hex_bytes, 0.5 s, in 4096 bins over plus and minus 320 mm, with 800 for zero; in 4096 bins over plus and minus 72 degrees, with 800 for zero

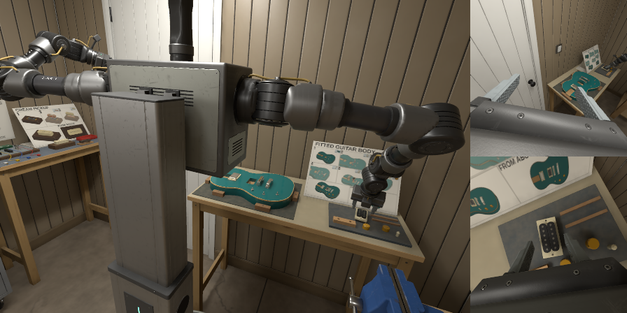R 572 490 825, 27 86 44, 85 0 -52, 60. L -519 -13 1137, 84 29 46, 40 25 -88, 110. Base. Camera 1422, 2 33 94, 100 -6 0

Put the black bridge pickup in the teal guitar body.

7FE7FE8B480080080073C800800800800800800000800800800
